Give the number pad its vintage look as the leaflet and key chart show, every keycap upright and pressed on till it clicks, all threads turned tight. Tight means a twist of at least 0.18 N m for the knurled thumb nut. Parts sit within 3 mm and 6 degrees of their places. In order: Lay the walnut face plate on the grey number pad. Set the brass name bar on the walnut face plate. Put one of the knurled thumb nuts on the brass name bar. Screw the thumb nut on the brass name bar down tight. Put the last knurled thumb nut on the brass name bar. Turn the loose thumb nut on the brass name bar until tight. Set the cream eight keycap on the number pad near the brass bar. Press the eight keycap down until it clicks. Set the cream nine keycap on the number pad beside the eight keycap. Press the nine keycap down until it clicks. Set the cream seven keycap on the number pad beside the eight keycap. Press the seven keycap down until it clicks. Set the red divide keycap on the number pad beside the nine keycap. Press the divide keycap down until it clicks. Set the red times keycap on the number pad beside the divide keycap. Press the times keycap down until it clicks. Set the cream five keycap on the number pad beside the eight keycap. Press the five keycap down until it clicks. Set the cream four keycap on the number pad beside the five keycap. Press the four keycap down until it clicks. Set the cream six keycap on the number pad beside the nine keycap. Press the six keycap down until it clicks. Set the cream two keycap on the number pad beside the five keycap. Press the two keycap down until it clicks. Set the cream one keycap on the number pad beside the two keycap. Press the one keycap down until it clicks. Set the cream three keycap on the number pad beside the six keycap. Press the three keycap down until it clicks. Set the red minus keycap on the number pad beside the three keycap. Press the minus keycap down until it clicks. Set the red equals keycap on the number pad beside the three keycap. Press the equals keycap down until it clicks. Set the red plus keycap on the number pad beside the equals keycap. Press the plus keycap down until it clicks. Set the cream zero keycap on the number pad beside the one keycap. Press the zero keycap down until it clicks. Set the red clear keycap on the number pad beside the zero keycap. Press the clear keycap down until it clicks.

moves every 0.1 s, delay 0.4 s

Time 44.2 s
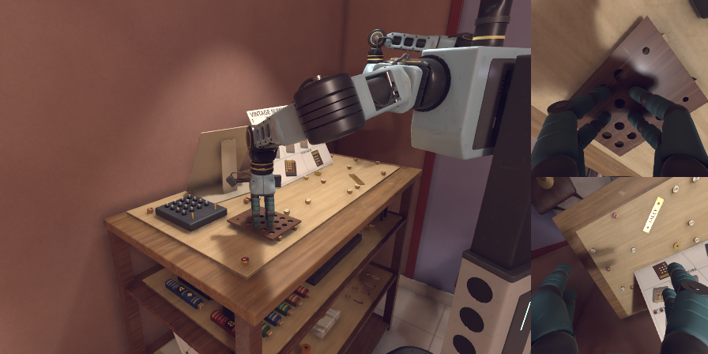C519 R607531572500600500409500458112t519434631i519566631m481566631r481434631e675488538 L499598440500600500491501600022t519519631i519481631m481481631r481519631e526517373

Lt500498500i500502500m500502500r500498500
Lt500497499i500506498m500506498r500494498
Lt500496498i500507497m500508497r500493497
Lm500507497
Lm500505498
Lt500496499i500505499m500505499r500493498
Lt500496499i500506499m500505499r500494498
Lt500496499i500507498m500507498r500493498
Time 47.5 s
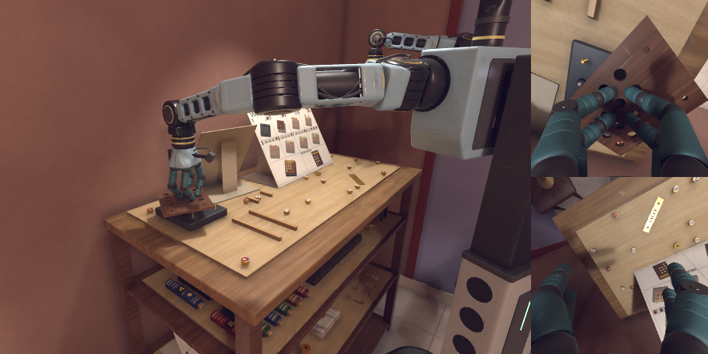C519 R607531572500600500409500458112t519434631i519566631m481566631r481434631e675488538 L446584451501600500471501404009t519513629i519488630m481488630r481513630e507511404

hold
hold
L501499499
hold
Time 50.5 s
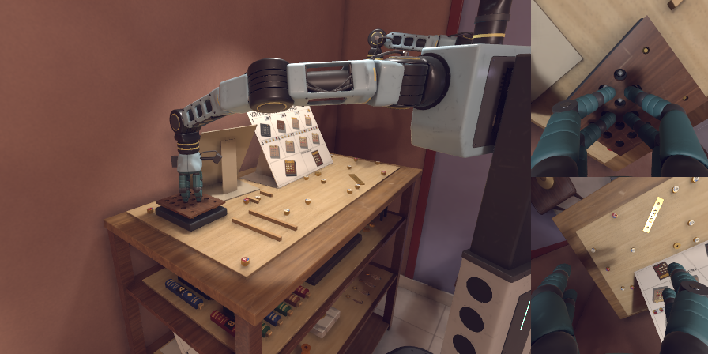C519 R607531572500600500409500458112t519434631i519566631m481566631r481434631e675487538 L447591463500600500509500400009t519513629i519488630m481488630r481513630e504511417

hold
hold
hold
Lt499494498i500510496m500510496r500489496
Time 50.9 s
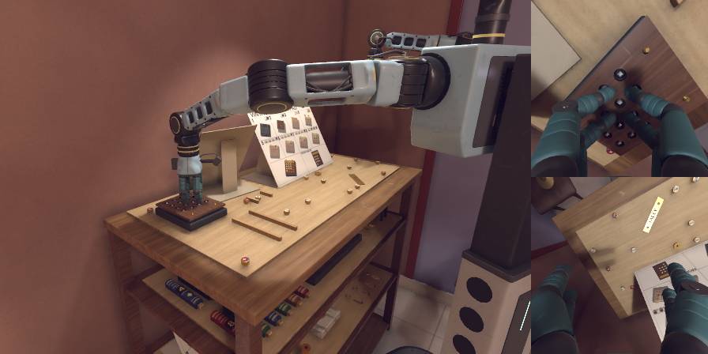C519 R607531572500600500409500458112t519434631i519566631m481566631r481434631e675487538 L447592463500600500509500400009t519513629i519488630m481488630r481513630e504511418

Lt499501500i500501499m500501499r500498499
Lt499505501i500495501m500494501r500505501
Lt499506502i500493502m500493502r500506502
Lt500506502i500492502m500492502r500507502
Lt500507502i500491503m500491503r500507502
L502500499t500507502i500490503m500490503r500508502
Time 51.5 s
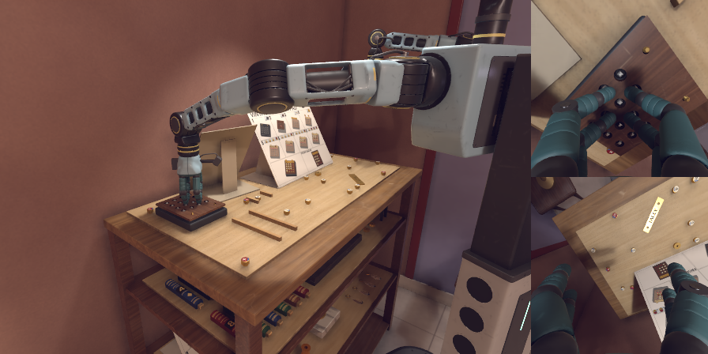C519 R607531572500600500409500458112t519434631i519566631m481566631r481434631e675487538 L447592463500600500509500400009t519513630i519488630m481488630r481513630e504511418

L502498499t500508502i500490503m500489503
L502492499i500489503m500489503r500509502
L501486499t500508502i500489503m500489503
L501479499t500503501i500495501m500495501r500505501
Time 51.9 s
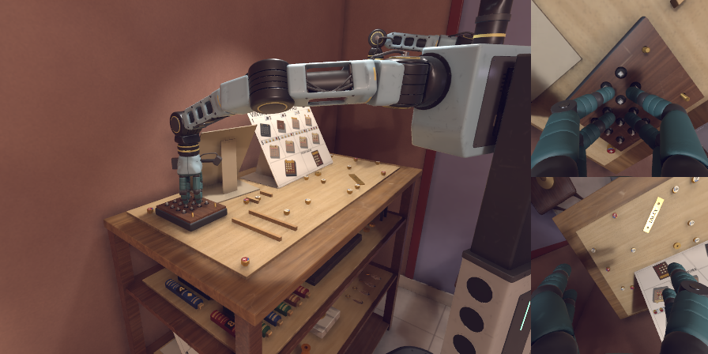C519 R607531572500600500409500458112t519434631i519566631m481566631r481434631e675487538 L447592463500600500509500400012t518515630i519487630m481487629r481515630e504511418

L502476499t500498499i500503499m500502499r500498499
L503480500t500496499m500505498r500496499
Lt500496499i500505499
Li500503499
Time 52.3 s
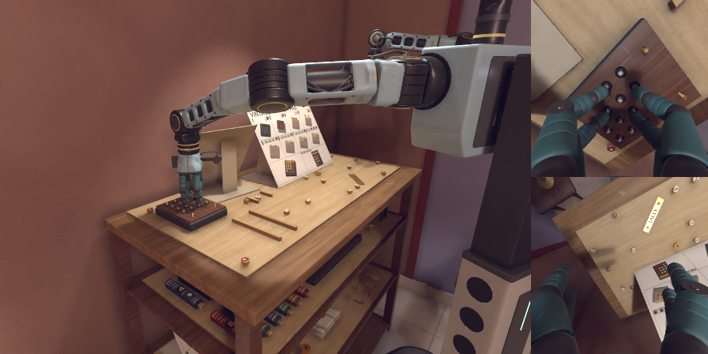C519 R607531572500600500409500458112t519434631i519566631m481566631r481434631e675487538 L447590463500600500509500400028t518522632i519478632m481477632r481522632e504511417

L501499499m500502500
hold
hold
L512495494500509498500t500505500i500495500m500495500r500504500
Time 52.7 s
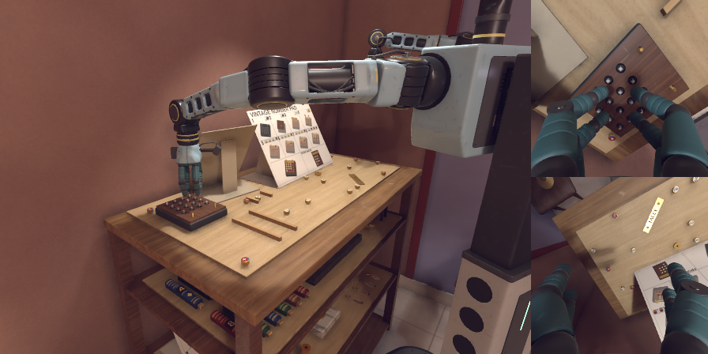C519 R607531572500600500409500458112t519434631i519566631m481566631r481434631e675487538 L448584463500600501509500400024t518520631i519480632m481479631r481520631e504509415

L524492490499519496500m500495500
L541493484499534493500
L554496480499545491500
L564498480500554489500e511510460
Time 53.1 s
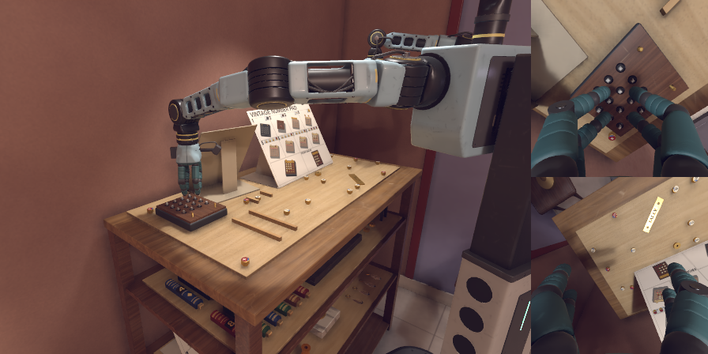C519 R607531572500600500409500458112t519434631i519566631m481566631r481434631e675487538 L447584463500600500509500400021t518519631i519481631m481481631r481519631e504509415

L569498484501558488500e512511466
L571496496503560488500e511510475
L571494509505561488500e507505487
L570493526507562490500e500501501
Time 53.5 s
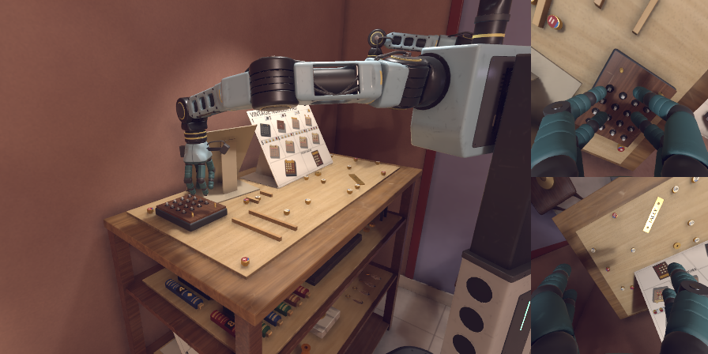C519 R607531572500600500409500458112t519434631i519566631m481566631r481434631e675487538 L458583459506600498479500402031t518524631i519477631m481477631r481523631e506510405

L569493538509562492500
L568494547510562494500
L567495551511562496500
L566497552511562497500e488486542
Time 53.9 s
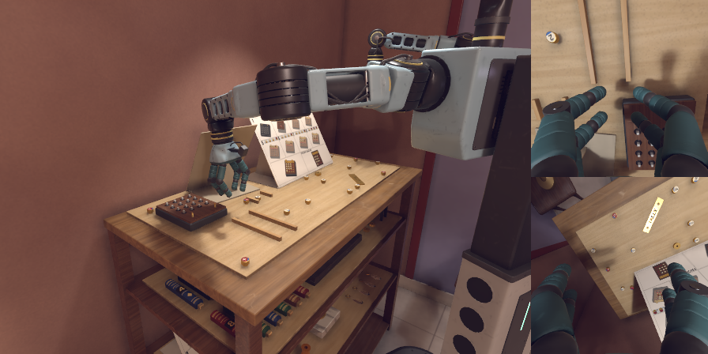C519 R607531572500600500409500458112t519434631i519566631m481566631r481434631e675488538 L480582457515599494424507436031t518524631i519476631m481476631r481523631e510513395

L566499552511562497500e489484549
L566501551511562498500e490484554
L566502550511562498500e494484559
L566503548510562499500
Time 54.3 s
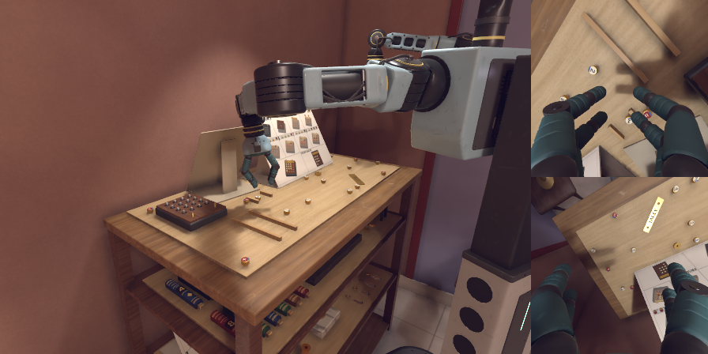C519 R607531572500600500409500458112t519434631i519566631m481566631r481434631e675488538 L501580470516598492401516501031t518524631i519476631m481476631r481523631e508512401

L565503548510562499500
L565503547509562499500
L565504547509562499500
L566506546508562500500e522496572
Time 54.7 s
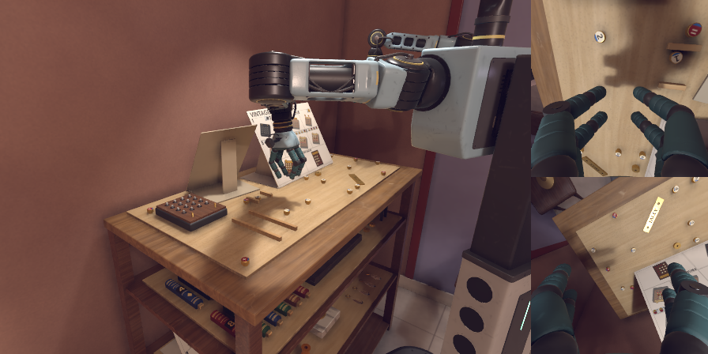C519 R607531572500600500409500458112t519434631i519566631m481566631r481434631e675488538 L522580487513599493426514566031t518524631i519476631m481476631r481523631e504507417

L566507546508563500500
L565507546507563501500
L565508546506563501500
L565509546506562501500
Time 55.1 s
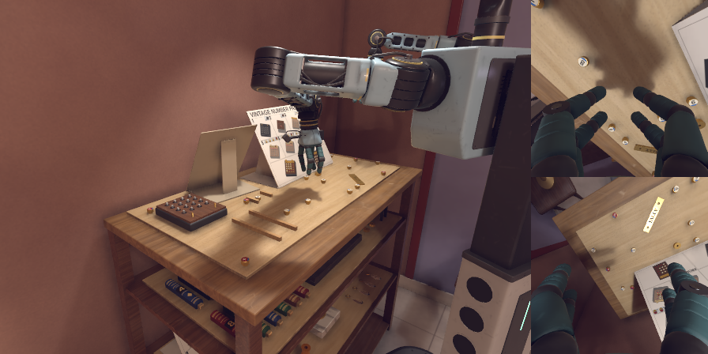C519 R607531572500600500409500458112t519434631i519566631m481566631r481434631e675488538 L542581503509599495486507599031t518524631i519476631m481476631r481523631e506504439

L565511544505562501500
L562513542505559502500
L557515538504555502500
L546517530503543502500
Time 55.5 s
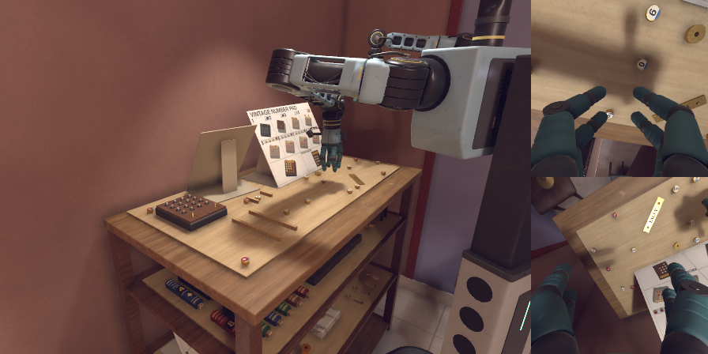C519 R607531572500600500409500458112t519434631i519566631m481566631r481434631e675488538 L562584518505600497553500585031t518524631i519476631m481476631r481523631e516504461

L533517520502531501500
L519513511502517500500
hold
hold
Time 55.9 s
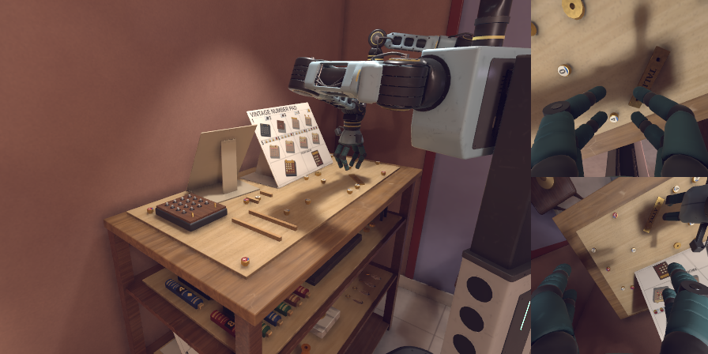C519 R607531572500600500409500458112t519434631i519566631m481566631r481434631e675488538 L582588532501600498594500533031t518524631i519476631m481476631r481523631e533508479

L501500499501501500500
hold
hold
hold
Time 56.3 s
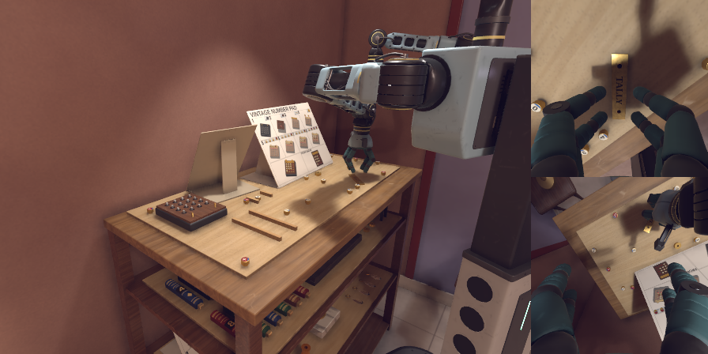C519 R608531572500600500409500458112t519434631i519566631m481566631r481434631e675488538 L590593537500600500600500507031t518524631i519476631m481476631r481523631e541512484

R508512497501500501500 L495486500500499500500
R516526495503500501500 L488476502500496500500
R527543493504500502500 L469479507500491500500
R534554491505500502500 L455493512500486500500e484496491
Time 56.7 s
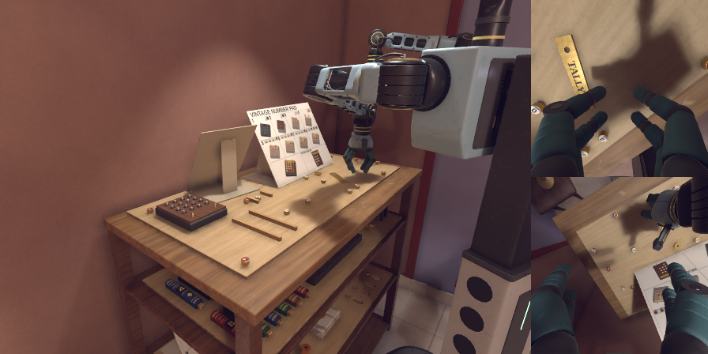C519 R608531572500600500409500458112t519434631i519566631m481566631r481434631e675488538 L590593538500600500600500506031t518524631i519476631m481476631r481523631e541512484

R539561490506500503500 L458511510500487500500e488504494
R540563489506500503500 L471521507
R540563489505500503500 L486519502500496500500
R538560490505500503500
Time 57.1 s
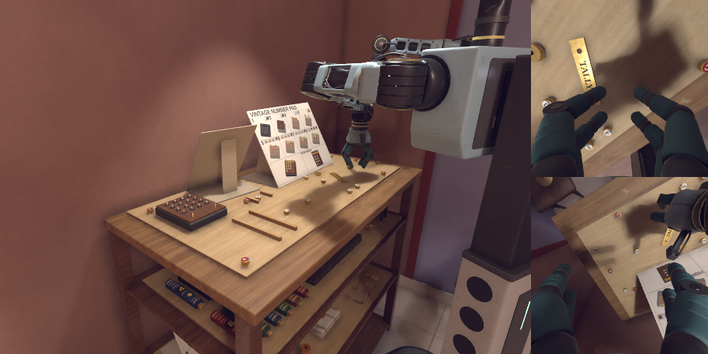C519 R612538571499600503409500458112t519434631i519566631m481566631r481434631e682490539 L587587539500600500600500510031t518524631i519476631m481476631r481523631e539510483

R533551491504500502500e531519492
R525539492e522512493
R514523494
R506511497501500500500
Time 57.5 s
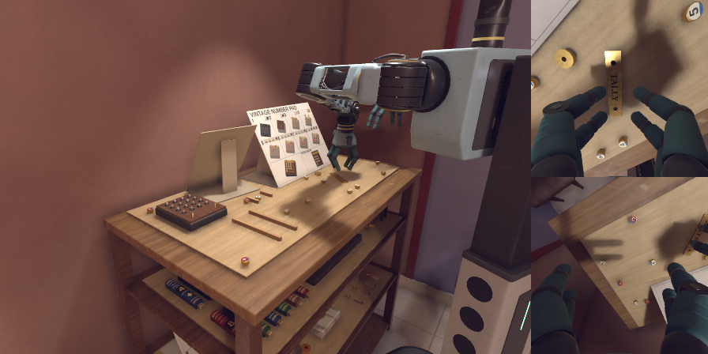C519 R624558569496599510409500458112t519434631i519566631m481566631r481434631e699499538 L576592542500600500598500521031t518524631i519476631m481476631r481523631e536512481

hold
R500500499
hold
hold
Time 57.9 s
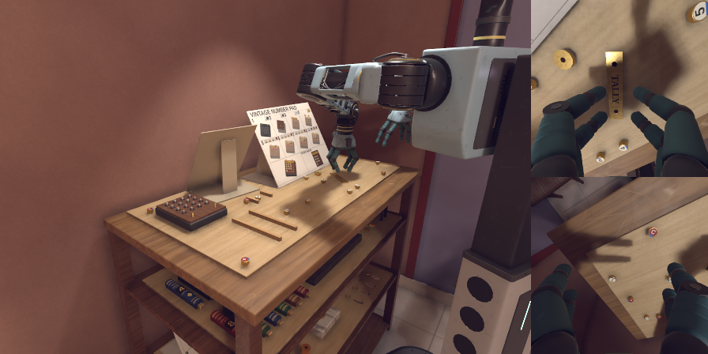C519 R633573567494599513409500458112t519434631i519566631m481566631r481434631e708504535 L576593542500600500598500521031t518524631i519476631m481476631r481523631e536512481

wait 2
R499499498 L498500499
hold
L498500498
R500499498
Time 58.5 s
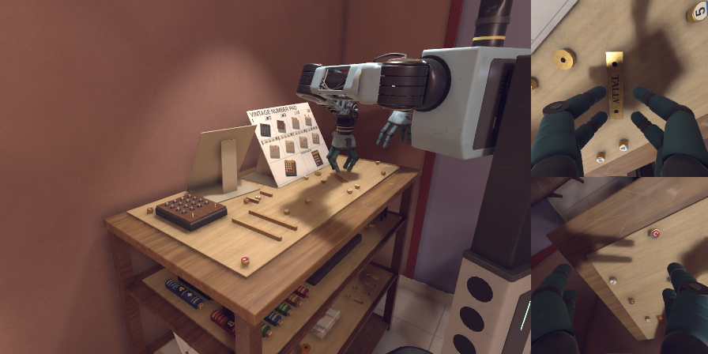C519 R634574567494599514409500458112t519434631i519566631m481566631r481434631e709504535 L575593542500600500598500521031t518524631i519476631m481476631r481523631e536512481

hold
hold
hold
L499489499500492500500
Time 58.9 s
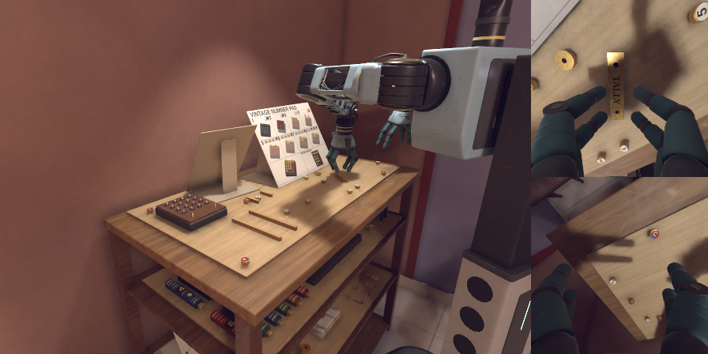C519 R634574567494599514409500458112t519434631i519566631m481566631r481434631e708504535 L575593542500600500598500521031t518524631i519476631m481476631r481523631e536512481

L499480499500482500500
L499477499500466500500
L499482499500452500500
L499489499500442500500
L499494499500437500500
L499498499500435500500
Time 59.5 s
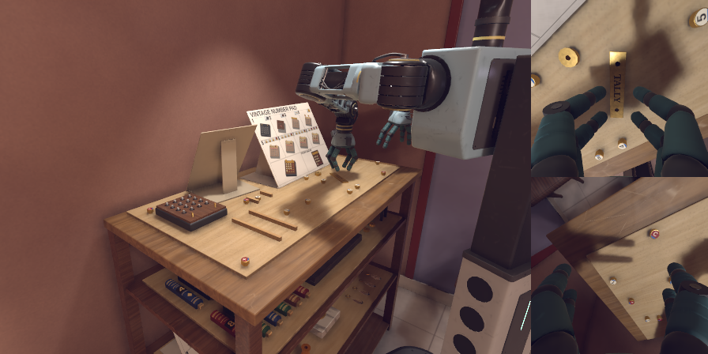C519 R634574567494599514409500458112t519434631i519566631m481566631r481434631e709504535 L575591542500600500596500528031t518524631i519476631m481476631r481523631e535511481

L498499499500434500500
L498500499500434500500
L498500499500434500500
L499500499501434500500
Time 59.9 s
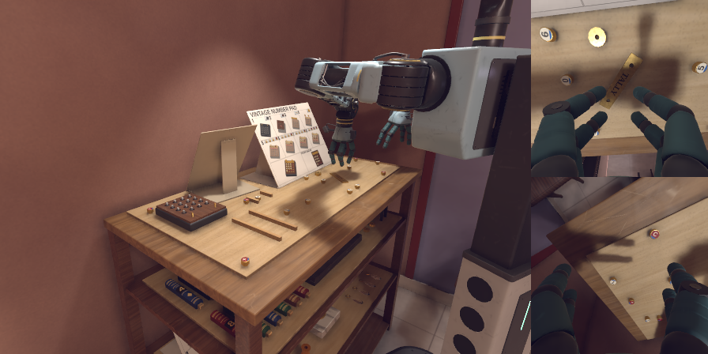C519 R634574567494599514409500458112t519434631i519566631m481566631r481434631e709504535 L575586542500600500564500577031t518524631i519476631m481476631r481523631e535508480

L499500500501434500500e503496502
L499500500500434500500
L499500499500434499500
L499501499500434499500
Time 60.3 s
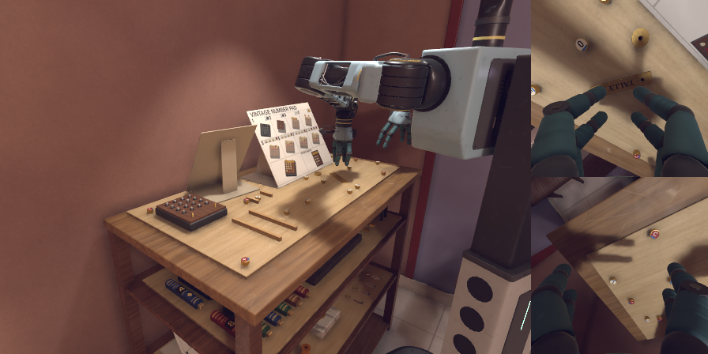C519 R634574567494599514409500458112t519434631i519566631m481566631r481434631e709504535 L574586542500600500495500600031t518524631i519476631m481476631r481523631e535507480

L499502499500435500500
L498505499500437500500
L499509499500442500500e505501503
L499514499500454500500e506504504
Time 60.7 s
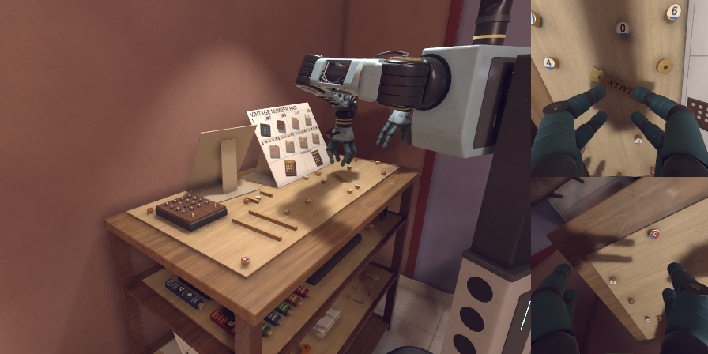C519 R634574567494599514409500458112t519434631i519566631m481566631r481434631e708504535 L574586542500600500428500570031t518524631i519476631m481476631r481523631e536506481

L499518499500468500500e506507504
L499514499500482500500e504506502
hold
hold
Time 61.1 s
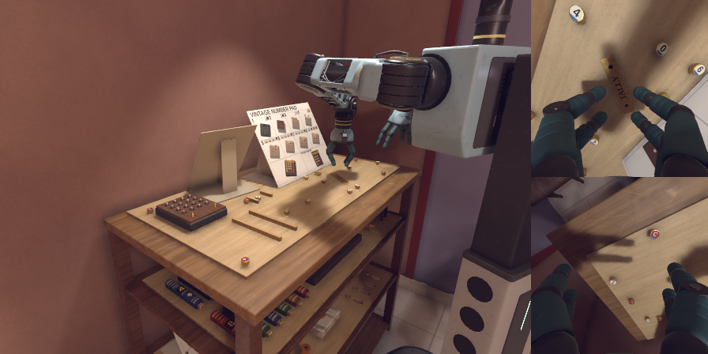C519 R634574567494599514409500458112t519434631i519566631m481566631r481434631e708504535 L574588543500600500401500514031t518524631i519476631m481476631r481523631e536506481

L500500498
hold
hold
L501510499
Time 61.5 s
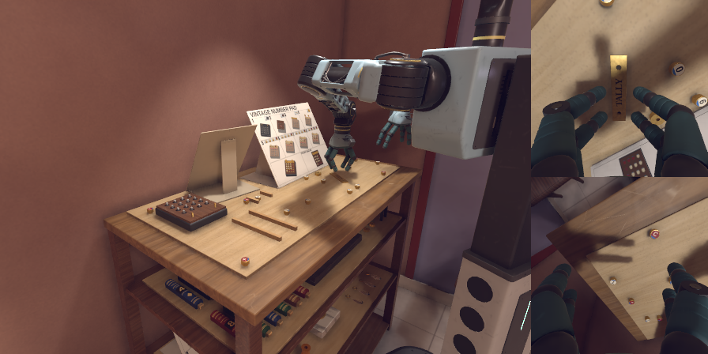C519 R634574567494599514409500458112t519434631i519566631m481566631r481434631e709504535 L573593543500600500403500477031t518524631i519476631m481476631r481523631e538507482

L501519499501499500500
L501523499
L500520498
L500513498
hold
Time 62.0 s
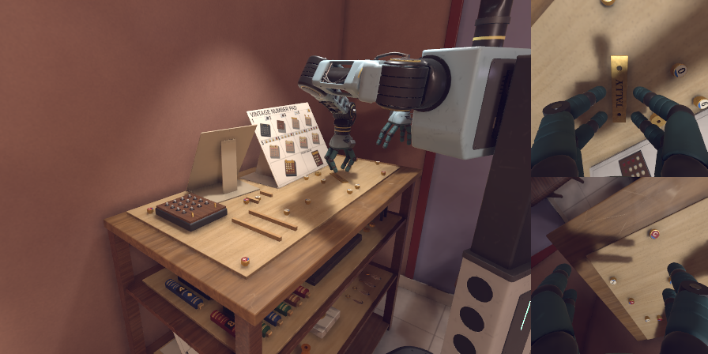C519 R634574567494599514409500458112t519434631i519566631m481566631r481434631e709504535 L574594543500600500403500477031t518524631i519476631m481476631r481523631e538507482

hold
hold
Lt500494500i500506500m500506500r500495500
Lt500489500i500511500m500511500
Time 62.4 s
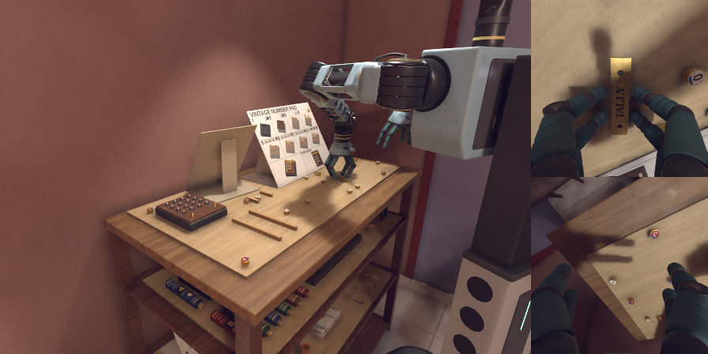C519 R634574567494599514409500458112t519434631i519566631m481566631r481434631e709504535 L574601543500600500403500476031t518524631i519476631m481476631r481523631e539511483

Lt500492500i500510500m500507500r500495500
Lt500494500i500505500m500505500r500495500
Lt500501500i500500499m500500499r500495500
Lt500498499i500503499m500502499r500499499
Lt500493497i500511496m500509497r500493497
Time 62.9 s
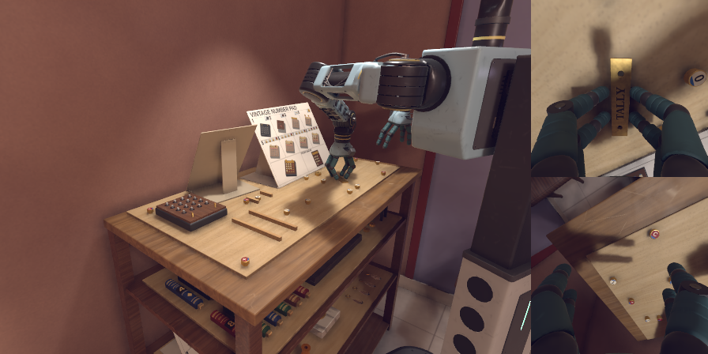C519 R634574566494599514409500458112t519434631i519566631m481566631r481434631e709504535 L574601543500600500403500476020t518518631i519482631m481482631r481520631e539512483

Lm500510497r500493497
hold
Lt500495499r500494498
Lt500496499i500506498m500505498r500495498
Li500508498m500506498r500493498
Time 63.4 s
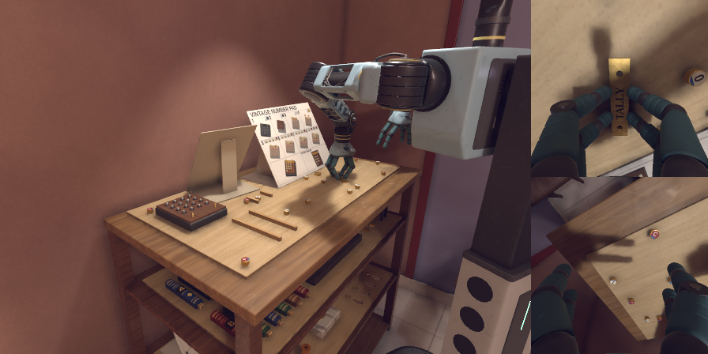C519 R634574567494599514409500458112t519434631i519566631m481566631r481434631e708504535 L574601543500600501403500476015t518516631i519485631m481485630r481516630e539512483

Lt500495498i500509497m500508497r500492497
Lt500494498i500510496m500509496r500491497
Lt500493497i500511495m500510495r500490496
Lt500492497i500513494m500512495r500488495
hold
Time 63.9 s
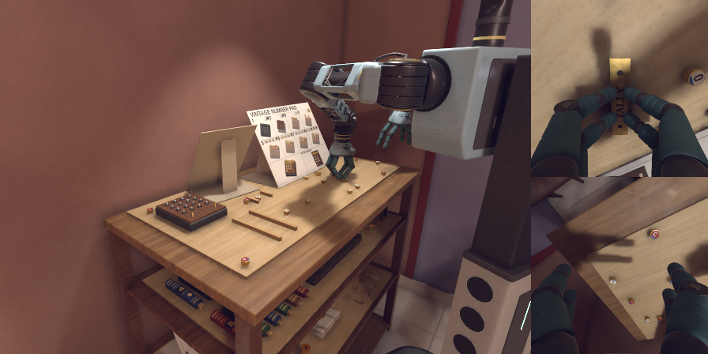C519 R634574566494599514409500458112t519434631i519566631m481566631r481434631e708504535 L574601543500600500403500476007t518512630i519489630m481489629r481513629e539511483

L497495497500501500500t500490496i500515493m500514493r500486494
L492483493500502500500
L481471484500505500500
L465464471500509500500
L450465458500512500500
L439472449500515500500
L433480445500516500500
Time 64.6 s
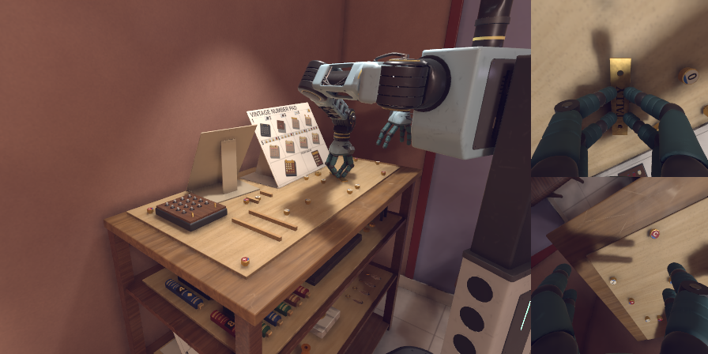C519 R634574567494599514409500458112t519434631i519566631m481566631r481434631e708504535 L573598542500600500403500477007t518512630i519489630m481489630r481512629e538511482

L431486443499517500500
L431490442499517500500e461494431
L432493442499517500500e466505426
L431495441499517500500
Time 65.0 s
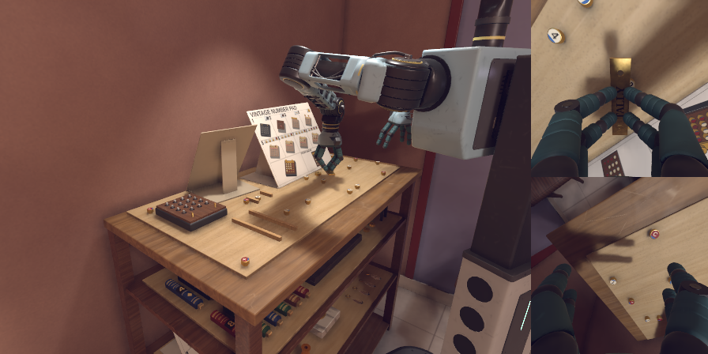C519 R634574566494599514409500458112t519434631i519566631m481566631r481434631e709504535 L557588529500600501400500491007t518512630i519489630m481489630r481512629e524502470

L431496441499517500500
L430497441499516501500e488520425
L430498441499516501500
L430500441499516501500
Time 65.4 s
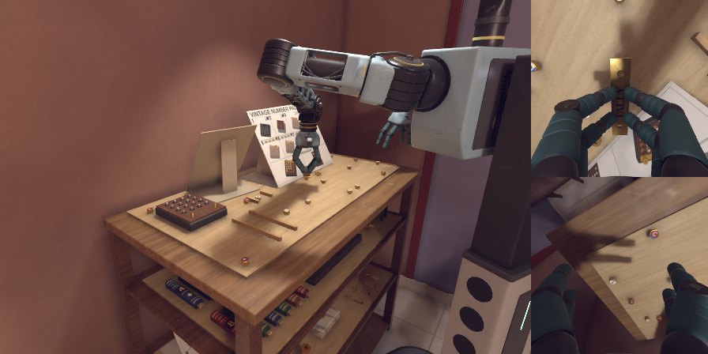C519 R634574566494599514409500458112t519434631i519566631m481566631r481434631e709504535 L535585511501600502400501510007t518512630i519489630m481489629r481512629e509499448

L430500441499516501500
L431501441499516501500
L431500441499516501500
L431501441499515501500
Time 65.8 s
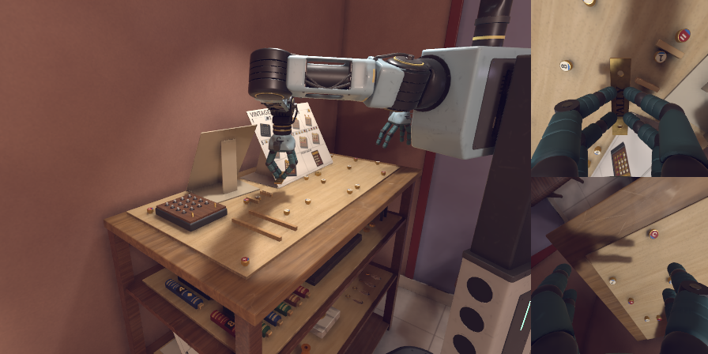C519 R633574566494599514409500458112t519434631i519566631m481566631r481434631e709504535 L512584493501600502404501528007t518512630i519489630m481489629r481512629e504505422

L431501441499515501500
L432503442500515501500
L435505445500515501500
L445507452500512501500
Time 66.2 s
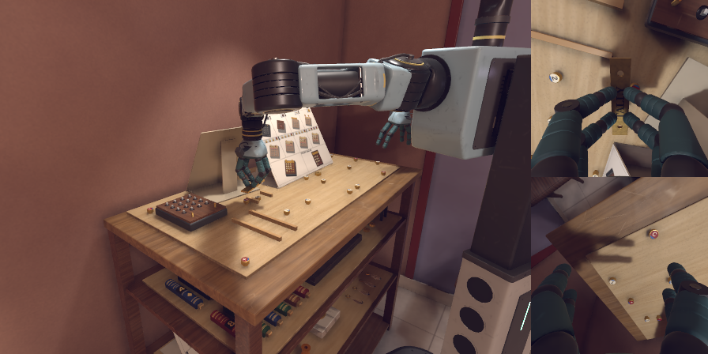C519 R633574566494599514409500458112t519434631i519566631m481566631r481434631e708504535 L489584475501600501411500545007t518512630i519489630m481489629r481512629e507511403

L459510464499509501500
L474509476499506501500
L487506487
hold
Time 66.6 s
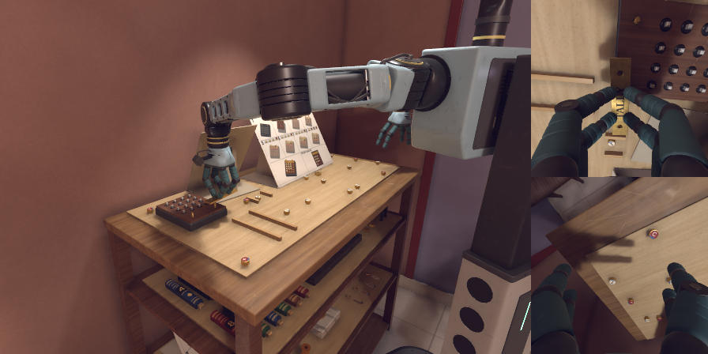C519 R633574566494599514409500458112t519434631i519566631m481566631r481434631e708504535 L467586457502600501419500559007t518512630i519489630m481489629r481512629e510513396

hold
L501499499500500501500
L501499499
hold
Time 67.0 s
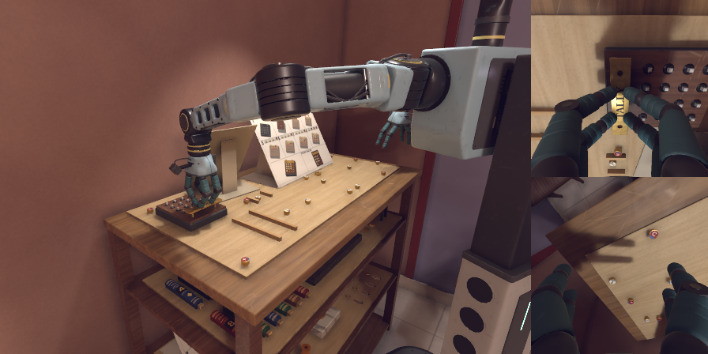C519 R633574566494599514409500458112t519434631i519566631m481566631r481434631e708504535 L458588450502600501423501564007t518512630i519489630m481489629r481512629e509513396

L502499500500500501500
hold
L503500501500499501500
hold
L502501500
L501502499
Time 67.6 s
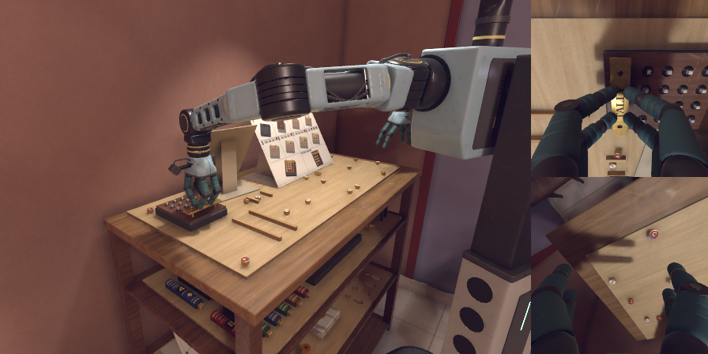C519 R633574566494599514409500458112t519434631i519566631m481566631r481434631e708504535 L458589449501600501424500565007t518512630i519489630m481489629r481512629e509513396

L501503499
L501503500
hold
hold
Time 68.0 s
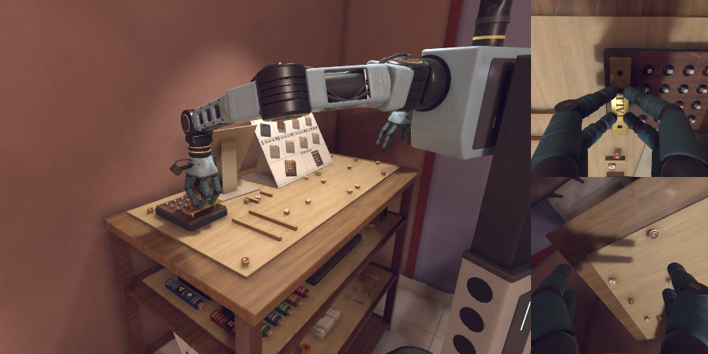C519 R633574566494599514409500458112t519434631i519566631m481566631r481434631e708504535 L458589450500600501423499564007t518512630i519489630m481489629r481512629e509513396

hold
hold
hold
L502498499
